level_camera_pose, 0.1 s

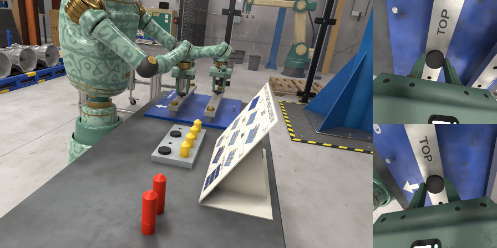R 12 365 1352, 0 100 0, 97 0 -23, 40. L 207 364 1453, 0 100 0, -98 0 22, 40. Base. Camera 464, 3 37 93, 100 -9 0
R503591588500600500597500477040 L552591613500600500402500522040 B500500500

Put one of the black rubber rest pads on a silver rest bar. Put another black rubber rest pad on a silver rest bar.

R503593588500600500597500477030 L552593613500600500403500522031
